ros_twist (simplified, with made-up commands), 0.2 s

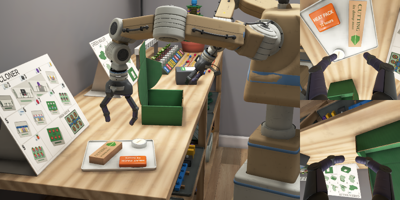R 432 -130 909, 55 -4 -84, 8 100 0, 24, tips 0 -20 130, 0 20 130. L 441 433 913, 5 -7 -100, 98 20 3, 69, tips 0 43 146, 0 -42 146. Base. Camera -320 1594 1409, 46 -84 -29, -88 -48 0

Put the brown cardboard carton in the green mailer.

right_twist: {linear: {x: 0.000, y: 0.000, z: 0.000}, angular: {x: 0.00, y: 0.00, z: 0.00}}
right_gripper: {position: 0.024}
right_thumb: {thumb_x: 0.000, thumb_y: 0.000, thumb_z: 0.000}
right_index: {index_x: 0.000, index_y: 0.000, index_z: 0.000}
left_twist: {linear: {x: 0.059, y: 0.215, z: -0.073}, angular: {x: 0.10, y: 0.03, z: -0.21}}
left_gripper: {position: 0.068}
left_thumb: {thumb_x: 0.000, thumb_y: 0.000, thumb_z: 0.000}
left_index: {index_x: 0.000, index_y: 0.000, index_z: 0.000}
cmd_vel: {linear: {x: 0.000, y: 0.000}, angular: {z: 0.00}}
